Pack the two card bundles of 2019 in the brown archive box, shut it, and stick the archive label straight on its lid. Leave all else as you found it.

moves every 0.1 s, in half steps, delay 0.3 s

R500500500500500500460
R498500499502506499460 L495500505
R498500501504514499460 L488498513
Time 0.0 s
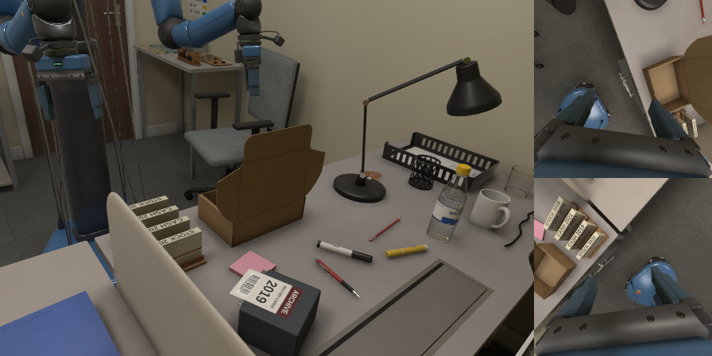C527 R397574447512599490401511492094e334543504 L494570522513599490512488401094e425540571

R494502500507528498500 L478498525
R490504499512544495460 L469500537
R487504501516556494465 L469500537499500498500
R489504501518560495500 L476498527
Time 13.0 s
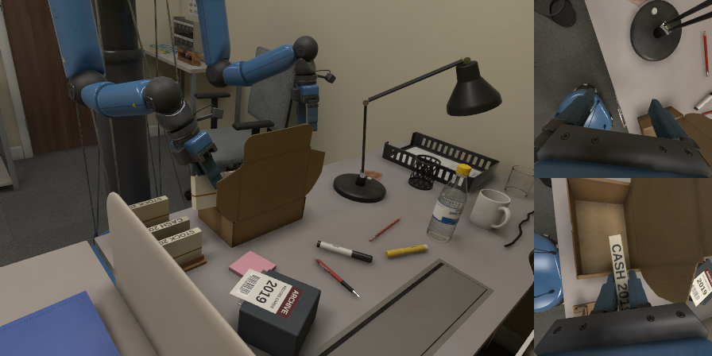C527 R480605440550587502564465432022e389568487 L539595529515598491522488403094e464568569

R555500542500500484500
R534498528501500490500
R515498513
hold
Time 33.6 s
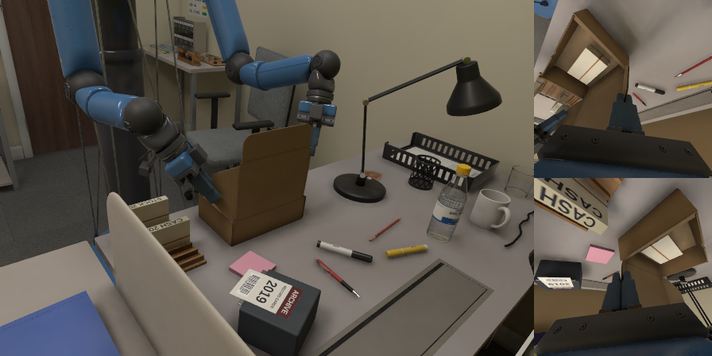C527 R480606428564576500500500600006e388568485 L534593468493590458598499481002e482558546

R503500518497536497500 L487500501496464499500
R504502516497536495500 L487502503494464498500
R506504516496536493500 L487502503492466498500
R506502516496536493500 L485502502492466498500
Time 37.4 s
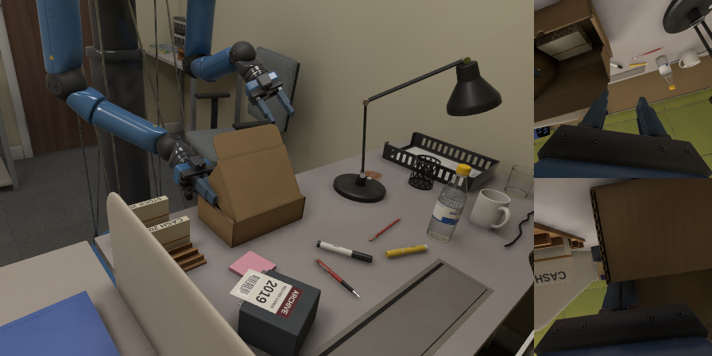C527 R479616442565523427574503567006e370569498 L516577491553559439584458534050e442568589

L484488452538536492500
L477498448537536494500
L472504444537536496500
L466512443535536500500
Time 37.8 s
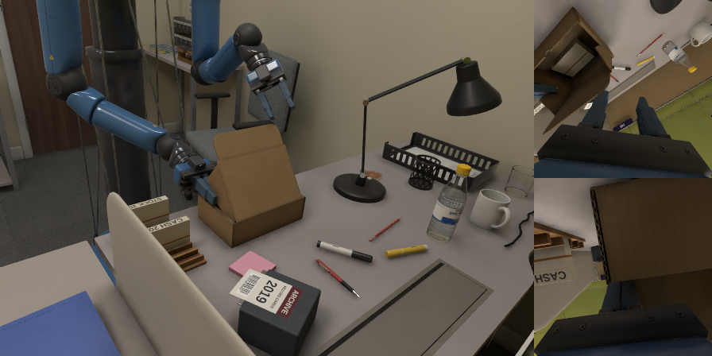C527 R479616442565523427574503567006e370569498 L514571482545571446584445499050e452569573

L460518441535536501500
L457520440533536501500
L457522446532534503500
L460524464526526503500
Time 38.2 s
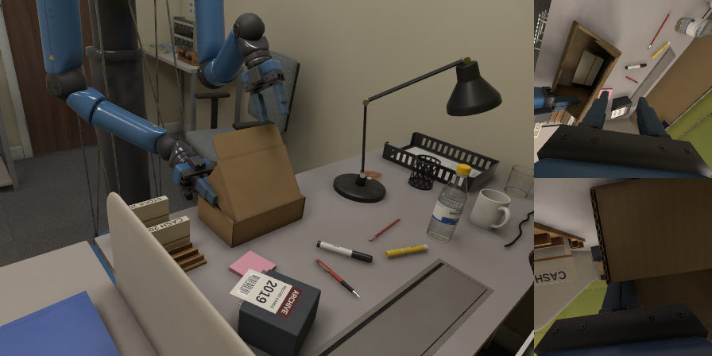C527 R479616442565523427574503567006e370569498 L508572470534583456576449460050e460566556

L463526485518518503500
L467530507512510503500
L475532522507504504500
L481540522505500504500
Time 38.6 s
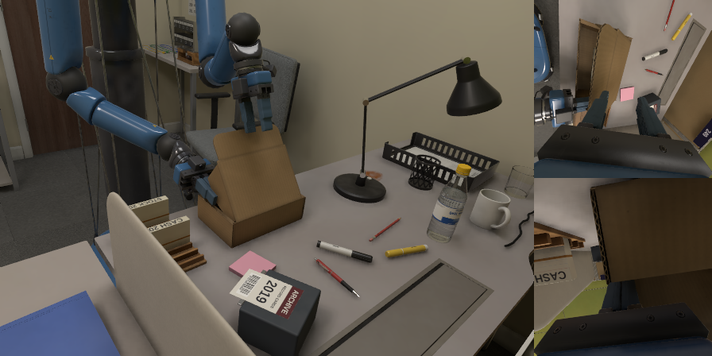C527 R479616442565523427574503567006e370569498 L499577458523593471563463432050e463562542

L486548519507500506500
L493554510507500506500
L499554502507500506500
L508550492507500506500
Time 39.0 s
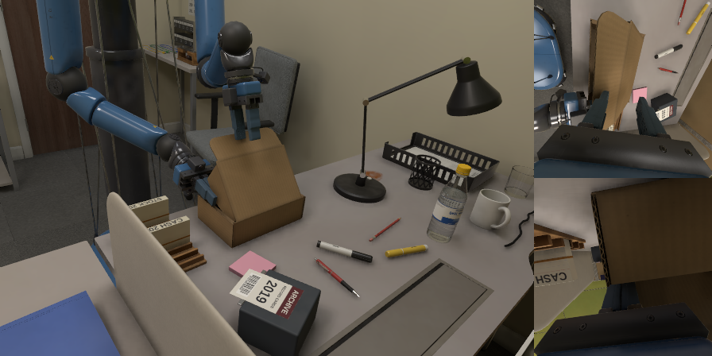C527 R479617442565522427574503567006e370569498 L493584461520595476561469427049e461563544

L513546485505500505491
L516542482
L517536482498498499500
L514524487
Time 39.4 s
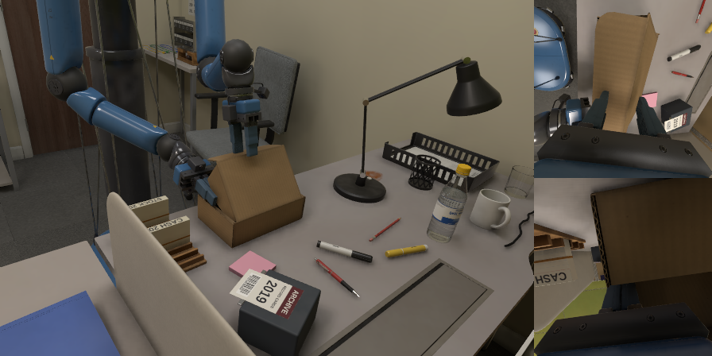C527 R479617442565523427574503567006e370569498 L493594461515597482562476425050e461563544

R499498502498500499520 L508516492499500498500
L505512495
L504508499498498499497
L502506501498498499509
